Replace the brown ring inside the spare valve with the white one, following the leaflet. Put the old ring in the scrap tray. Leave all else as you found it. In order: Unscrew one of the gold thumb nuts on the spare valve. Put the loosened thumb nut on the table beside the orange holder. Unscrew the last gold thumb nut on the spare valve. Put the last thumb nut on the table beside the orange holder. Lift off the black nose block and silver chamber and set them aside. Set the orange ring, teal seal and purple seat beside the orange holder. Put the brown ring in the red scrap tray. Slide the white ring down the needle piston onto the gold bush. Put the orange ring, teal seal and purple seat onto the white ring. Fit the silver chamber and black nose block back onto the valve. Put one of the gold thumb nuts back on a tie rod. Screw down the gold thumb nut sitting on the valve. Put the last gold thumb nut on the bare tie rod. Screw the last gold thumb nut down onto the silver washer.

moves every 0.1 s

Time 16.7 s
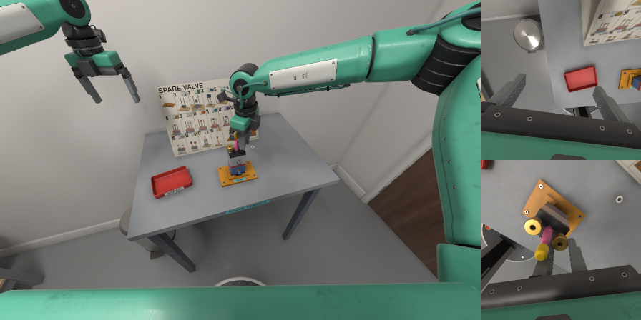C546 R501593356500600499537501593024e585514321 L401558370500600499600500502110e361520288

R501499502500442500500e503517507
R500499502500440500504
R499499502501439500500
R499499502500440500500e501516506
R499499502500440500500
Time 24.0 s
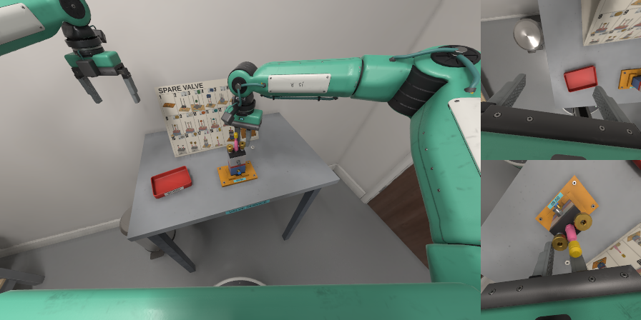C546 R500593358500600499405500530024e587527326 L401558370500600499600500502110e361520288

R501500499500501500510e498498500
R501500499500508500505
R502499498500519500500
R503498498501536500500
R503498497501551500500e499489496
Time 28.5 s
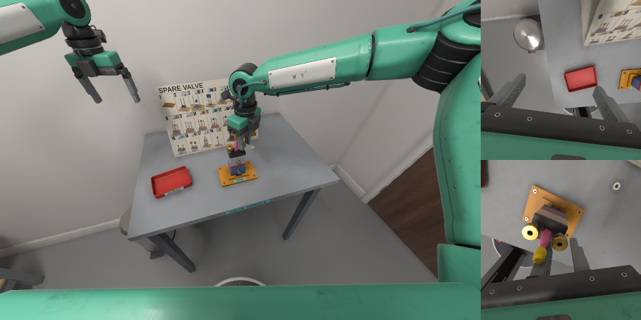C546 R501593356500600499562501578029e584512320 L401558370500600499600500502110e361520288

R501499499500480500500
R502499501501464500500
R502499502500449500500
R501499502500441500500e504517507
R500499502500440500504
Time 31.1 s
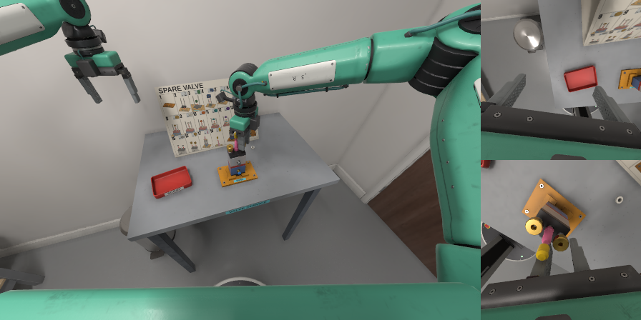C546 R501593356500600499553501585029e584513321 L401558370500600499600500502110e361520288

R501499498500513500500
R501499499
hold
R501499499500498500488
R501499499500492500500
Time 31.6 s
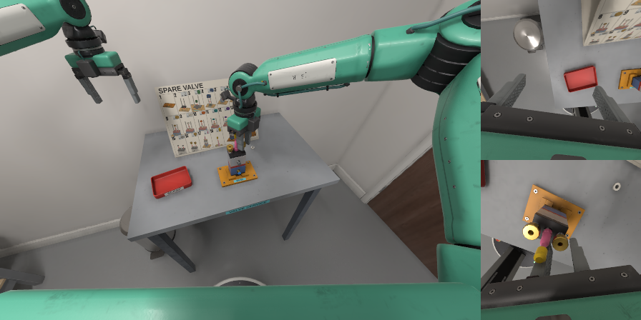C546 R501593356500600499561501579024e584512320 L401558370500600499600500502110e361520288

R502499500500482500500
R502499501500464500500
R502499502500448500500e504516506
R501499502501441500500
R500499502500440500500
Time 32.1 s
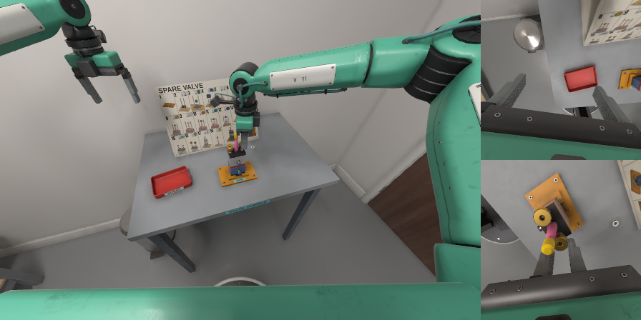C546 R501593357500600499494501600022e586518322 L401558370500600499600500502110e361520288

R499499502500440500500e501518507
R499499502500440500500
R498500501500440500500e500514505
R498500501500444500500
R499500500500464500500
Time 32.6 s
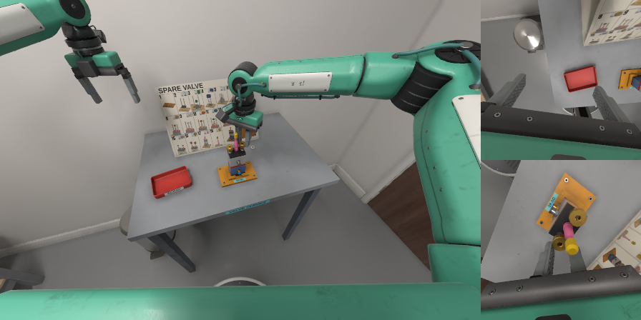C546 R500593358500600499409500541022e587526325 L401558370500600499600500502110e361520288

hold
hold
R501500499500500500500
hold
hold
R501500498500509500510
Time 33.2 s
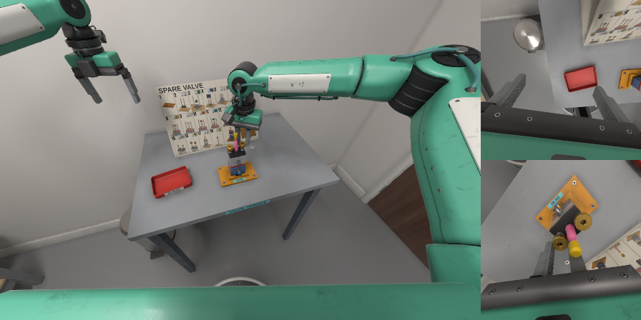C546 R500593358500600499405500531023e587527325 L401558370500600499600500502110e361520288

R502500498500520500507
R503499498500536500500e499493498
R503498497500551501500
R503498496500558501500e498485495
R503499495500560500500
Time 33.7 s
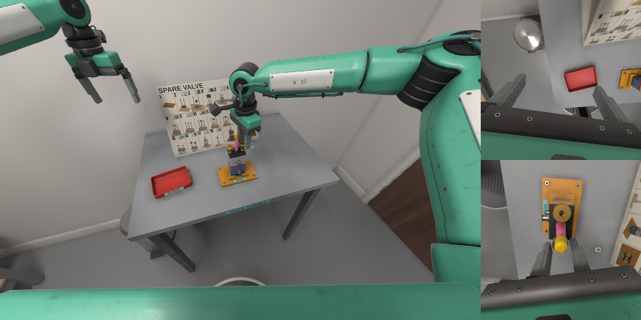C546 R501593357500600499458501591029e587522324 L401558370500600499600500502110e361520288

R502498496500560500500
R501499496500560500500
R500499496500561501500e493485495
R500499496500556501500e492483494
R500499496500535500500e494490497
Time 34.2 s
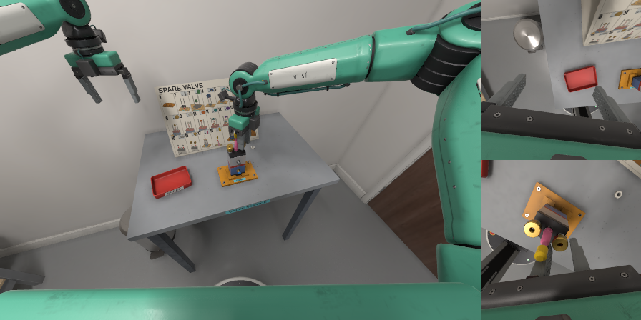C546 R501593356499600499558501581029e584513321 L401558370500600499600500502110e361520288

R501499498500513500500
hold
hold
R501499499500491500487
R501499499501481500500
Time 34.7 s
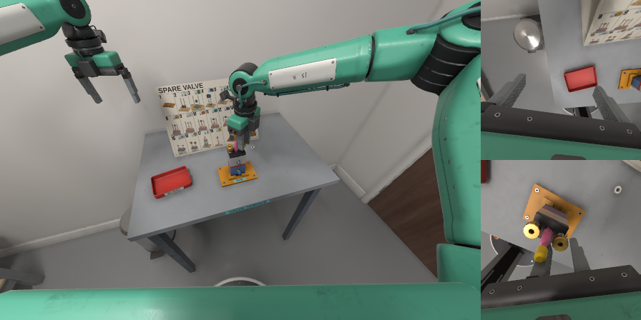C546 R500593356500600499555501583024e584513320 L401558370500600499600500502110e361520288

R502499501501464500500
R502500502500448500500
R501499502500441499500e503517507
R501499502500440499500
R500500502500440500504
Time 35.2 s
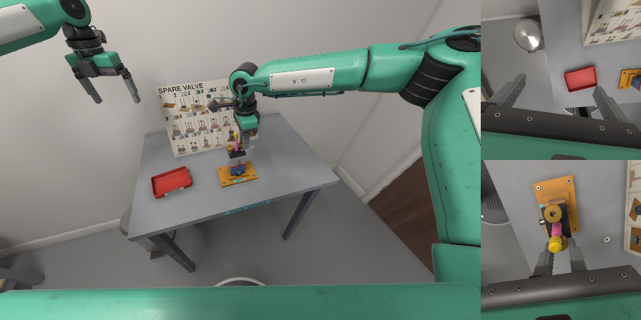C546 R501593357500600499462501592024e587520323 L401559370500600499600500502110e361520288

R499500502500440500500e501515505
R499500502500440500500
R499500501500444500500
R499500500500464500500
hold
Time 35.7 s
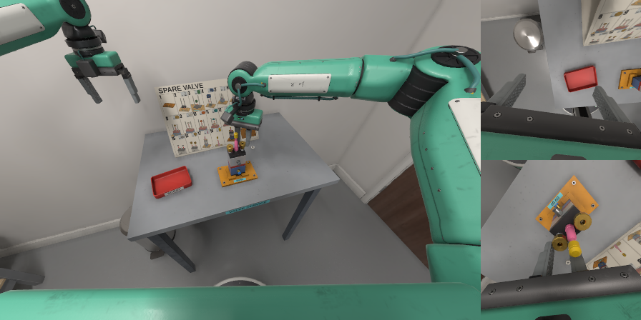C546 R500593358500600499405500530024e587527325 L401558370500600499600500502110e361520288

R501500499
hold
R501500499500501500510
R502500499500508500505
R502499499500519500500e499496499
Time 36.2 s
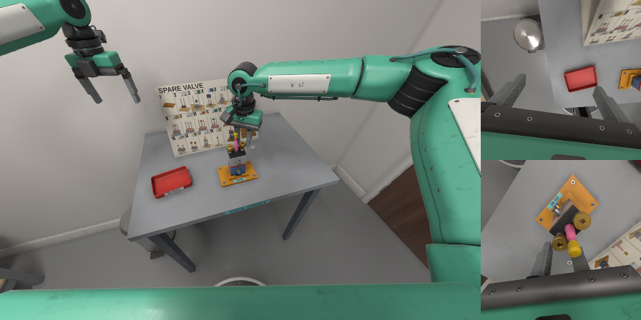C546 R500593358500600499407501538029e587527325 L401558370500600499600500502110e361520288

R503498498500536501500
R503499497501551501500e499488496
R503499496500559500500
R502499495500560500500
R502499495500560500500e496486496
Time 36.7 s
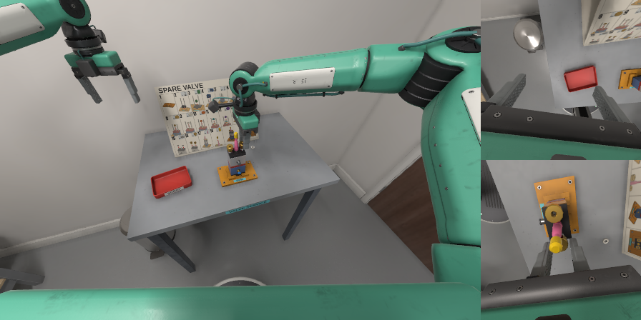C546 R501593357500600499479501598029e587521323 L401558370500600499600500502110e361520288

R502499495500560500500e495484495
R500498496500560501500e493484495
R500499496500556501500
R500499497500536500500
hold
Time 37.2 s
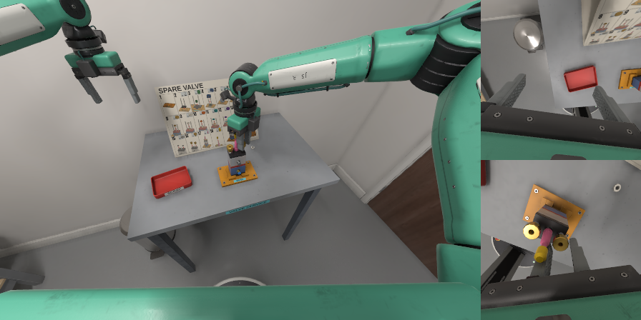C546 R500593356500600499562501578029e584513321 L401558370500600499600500502110e361520288

hold
hold
R502499499500492500488
R502499500500481500500
R502499501500464500500
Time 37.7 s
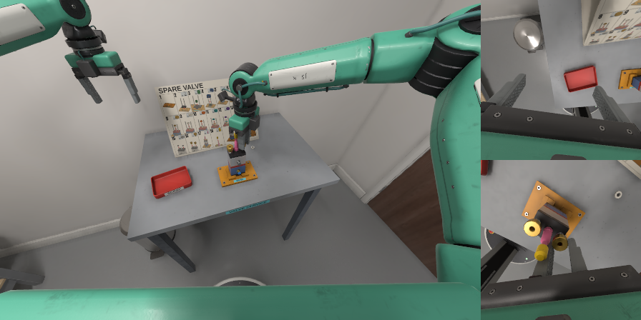C546 R501593356500600499546501589024e585514321 L401558370500600499600500502110e361520288

R502499502500448500500e504516506
R501499502501441500500
R500499502501440500500
R500499502500440500504e501516506
R499500502500440500500
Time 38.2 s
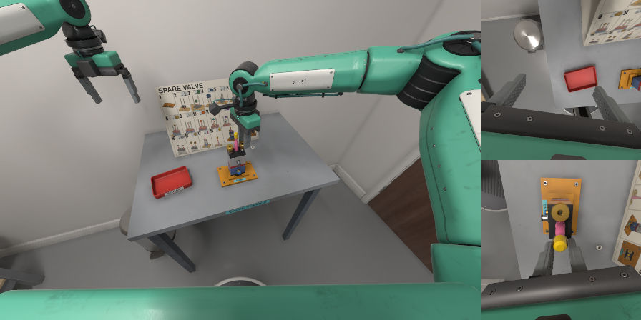C546 R501593358500600499442501582024e587522324 L401558370500600499600500502110e361520288

R499500501500440500500
R499500501500444500500e499513505
R499500500500464500500
hold
R501500499500498500500
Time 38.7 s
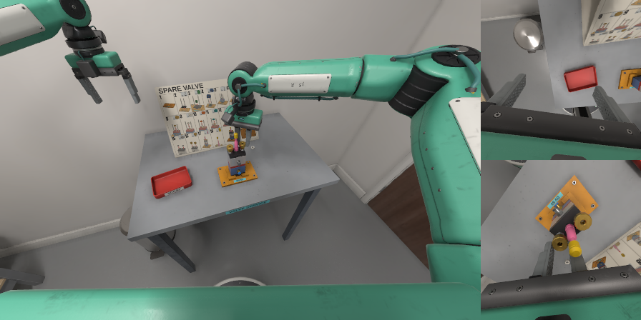C546 R500593358500600499405500530024e587527325 L401559370500600499600500502110e361520288

hold
R501500499500501500510
R502500499500508500505
R502499498500519500500
R503498497500536500500
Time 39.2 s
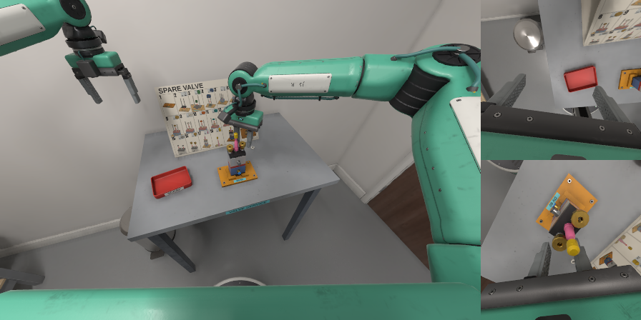C546 R500593358500600499412500548034e587526325 L401559370500600499600500502110e361520288

R503499497500551500500e499489496
R503499497500559501500
R502498496500560501500
R502498495500560500500e496485495
R501499495500560500500e494483495
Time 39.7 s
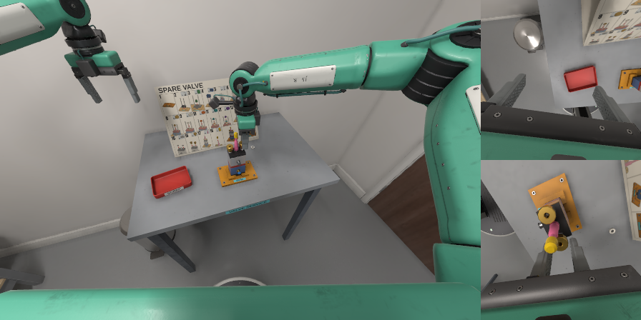C546 R501593357500600499502501600029e586519323 L401558370500600499600500502110e361520288

R500499495501560500500e493484495
R500499496500556500500e493486496
R500499497500536500500
hold
hold
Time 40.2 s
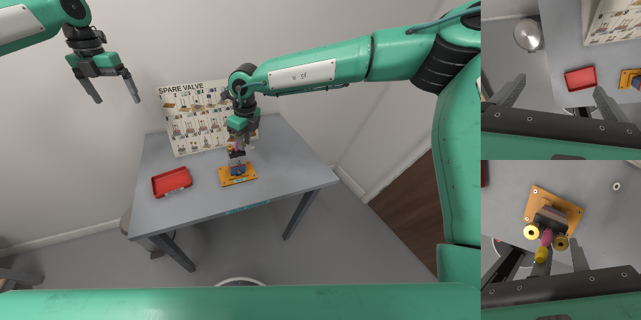C546 R500593356500600499562500578029e584513321 L401559370500600499600500502110e361520288

hold
R502499499500492501488
R502499500500481500500
R502500501500463500500
R502500502500448500500
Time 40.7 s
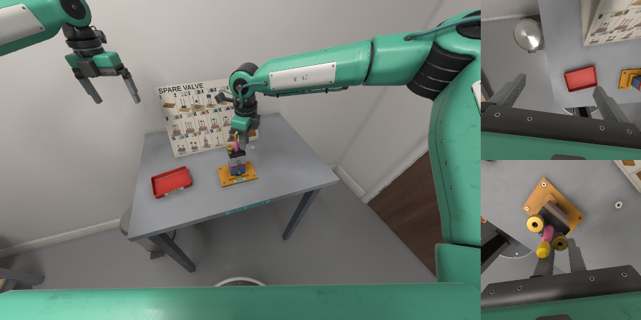C546 R501593356500600499527501596022e585516322 L401559370500600499600500502110e361520288

R501500502500441500500e503517506
R501500502500440500500
R500500502500440500500
R499500502500440500500e500515506
R499500501500440500500
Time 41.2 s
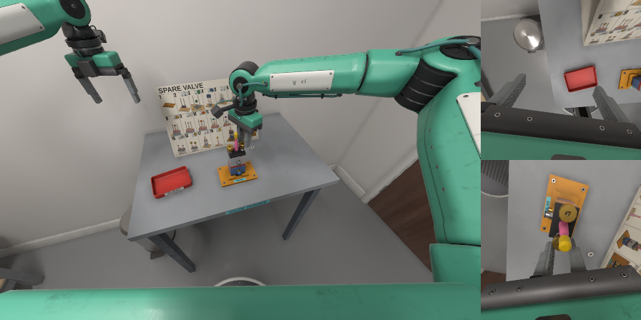C546 R500593358500600499426500567022e587524324 L401558370500600499600500502110e361520288

R499500501500444500500
R500500500500465500500
R501500499500487500500
R501500499
hold
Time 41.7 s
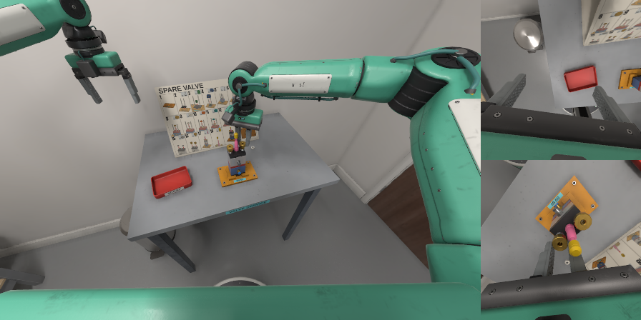C546 R500593358500600499405500530022e587528326 L401559370500600499600500502110e361520288

R501500499500501500510
R502500499500508500507
R502500498500519500500
R502498498501536500500e498490497
R503498497501551500500
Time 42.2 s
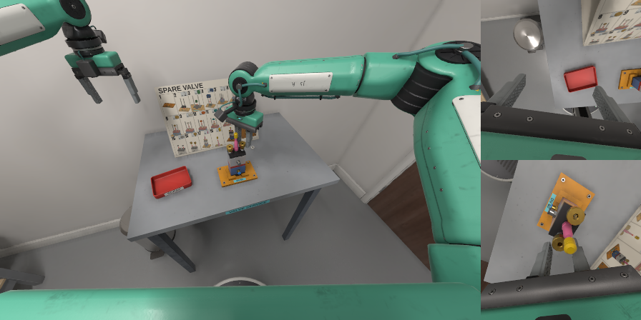C546 R500593358500600500423500564029e587525325 L401558370500600499600500502110e361520288

R503498496500559500500
R503499495500560501500e498487496
R502499496500560501500e496485495
R501499496500560501500e495485495
R500499496500560500500e493486496
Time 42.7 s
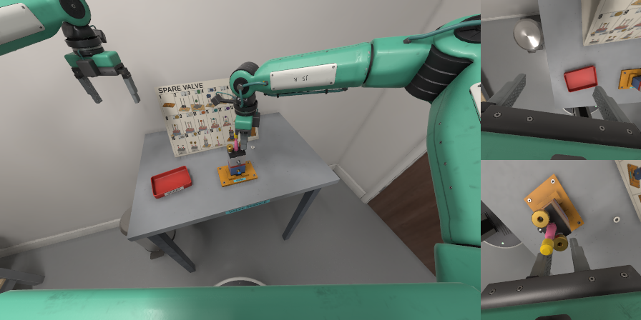C546 R501593356500600499524501597029e586517322 L401558370500600499600500502110e361520288

R500499496500556500500e493486496
R500499496500536500500
hold
hold
hold
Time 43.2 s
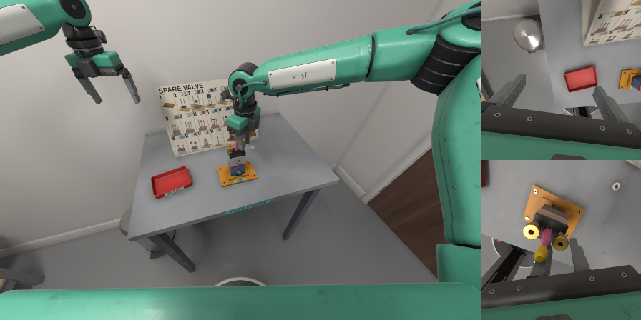C546 R501593356500600499562500578029e584513321 L401558370500600499600500502110e361520288

R502500500500492501488
R502500500500481500500
R502499501500463500500
R502499502500448500500
R501500502500441500500e503516506
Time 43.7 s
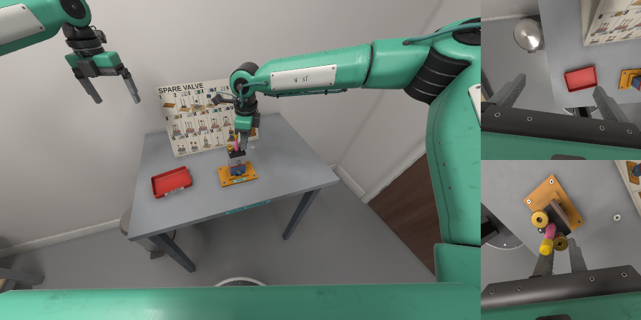C546 R501593357500600499506501600024e586518322 L401558370500600499600500502110e361520288

R501500502501440500493
R500500502500440500504
R499500502500440500500
R499500502500440500500e499514505
R499500501500444500500
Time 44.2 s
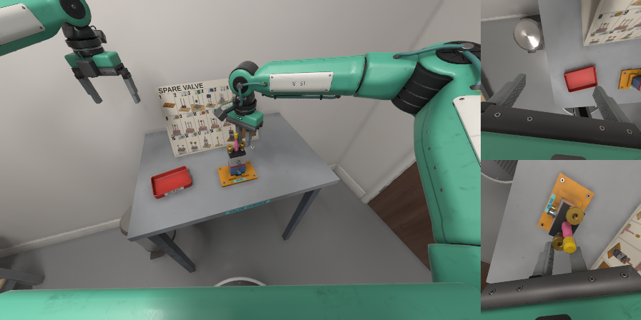C546 R500593358500600499413500549024e587525325 L401558370500600499600500502110e361520288

R499500500501465500500
R501500499501487500500
R501500499
hold
R501500499500501500510
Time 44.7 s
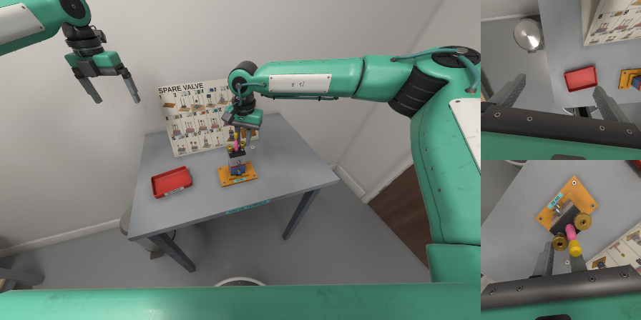C546 R500593358500600499405500530024e587527326 L401558370500600499600500502110e361520288

R502500499500508500505
R502500498500519500500
R502499498500536501500e499492498
R503498497500551501500
R503498496500559500500
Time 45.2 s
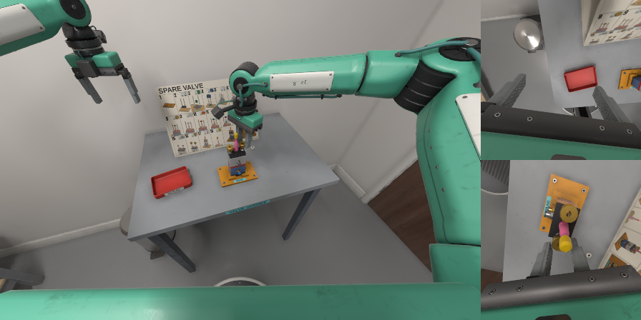C546 R500593358499600499439500579029e587524324 L401559370500600499600500502110e361520288

R503499495500560500500e497487496
R502499496500560500500e496485495
R501499496500560501500e495485495
R500499496500560501500e494486495
R500498496500556500500e493487496
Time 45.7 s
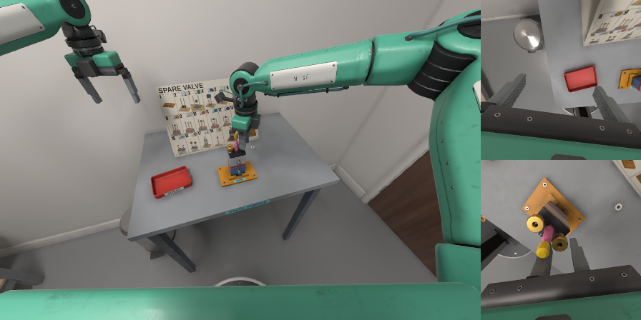C546 R501593356499600499544501590029e586516321 L401558370500600499600500502110e361520288

R500499496500536500500e495492498
R501499498
R502500499500502500500
hold
R501499499500498500488
